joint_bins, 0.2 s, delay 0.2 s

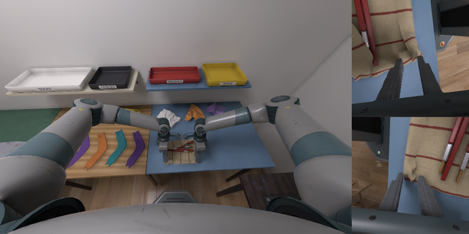R joints 71 29 -117 103 84 -64 -15, 397 -139 35, -34 0 -94, 94 1 -34, 30. L joints 68 21 -112 99 83 -67 -11, 398 67 36, -34 0 -94, -94 0 34, 30. Torso joints 869. Base. Head 0 52. Camera 132 -1 807, 62 0 -79, 0 -100 0

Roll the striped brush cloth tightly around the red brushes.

134 132 128 142 110 127 144 72 134 131 127 142 112 127 143 72 128 128 128 128 128 128
